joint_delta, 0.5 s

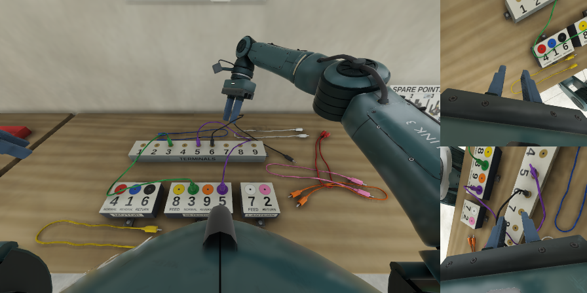R joints 98 2 -105 33 136 -107 -85, 525 -32 143, -50 26 -83, 79 53 -31, 29. L joints 129 100 -98 118 106 -102 -18, 322 420 211, 25 -22 -94, -66 -75 0, 30. Torso joints 353. Base. Head 0 46. Camera 110 0 432, 70 0 -72, 0 -100 0

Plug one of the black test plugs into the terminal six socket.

R556504450526437426627501 B500500500 E501500
